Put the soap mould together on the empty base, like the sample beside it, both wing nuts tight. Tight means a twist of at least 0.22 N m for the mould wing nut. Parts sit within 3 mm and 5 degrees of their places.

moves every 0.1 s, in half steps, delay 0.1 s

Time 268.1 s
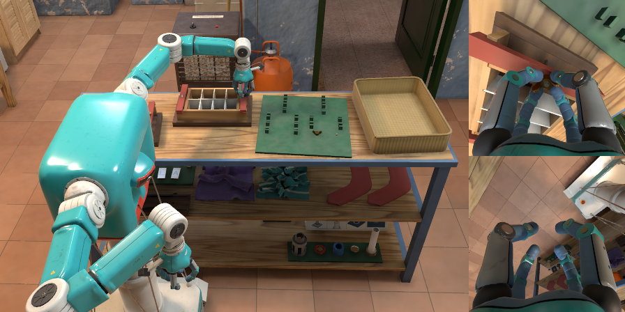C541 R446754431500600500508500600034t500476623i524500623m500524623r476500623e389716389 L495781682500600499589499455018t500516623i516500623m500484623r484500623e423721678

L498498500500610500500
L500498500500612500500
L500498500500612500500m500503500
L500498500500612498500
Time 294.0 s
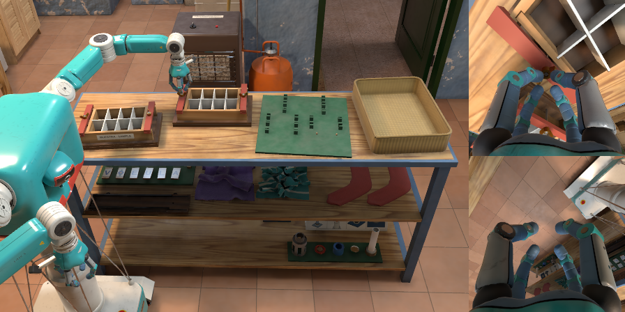C541 R381754436500600500508500600034t500476623i524500623m500524623r476500623e324716394 L429775686500600500599500511018t500516623i515500623m500484623r485500623e356721684

L500498500500388500500
L498496500500390500500
L498498501500390500500
L500498502500388500500
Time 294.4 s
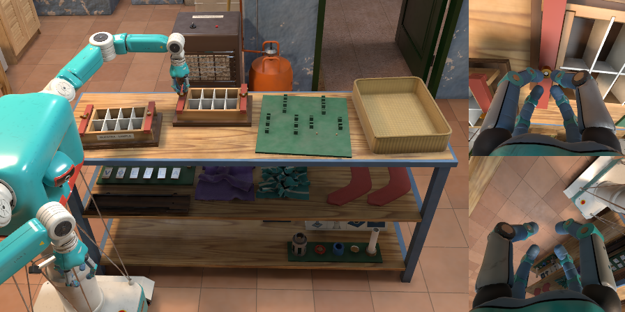C541 R381754436500600500508500600034t500476623i524500623m500524623r476500623e324716394 L429775686500600499559500581018t500516623i515500623m500484623r484500623e356720683

L500496500502388500500
L498496500502390500500
L498498500500390500500
L498498500500388498500
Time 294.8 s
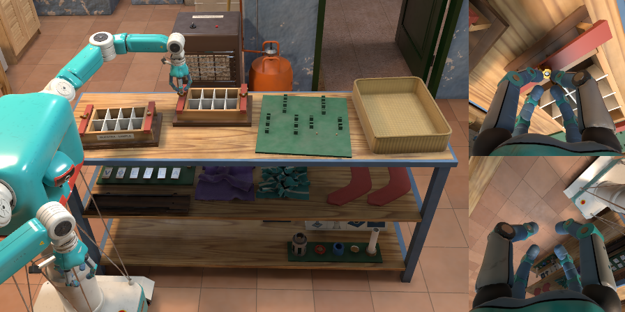C541 R381754436500600500508500600034t500476623i524500623m500524623r476500623e324716394 L429775686500600500470500596018t500516623i515500623m500484623r484500623e356719683

L500498500500388500500
L500510500500422500500
L500530500500482500500
L498534501500540500500
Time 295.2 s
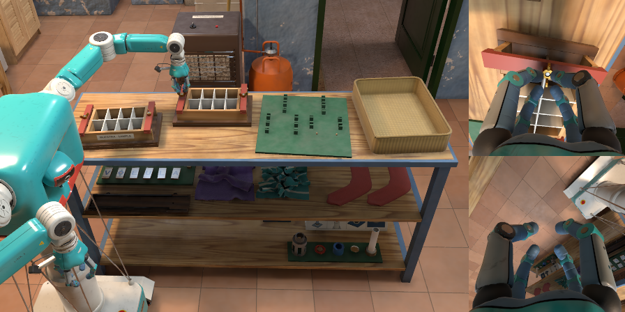C541 R381754436500600500508500600034t500476623i524500623m500524623r476500623e324716394 L429776686500600499419500559018t500516623i515500623m500484623r484500623e356719683

L498518501500584500500
L498502500500604500500
L500496498500610500500
L500496498500612500500
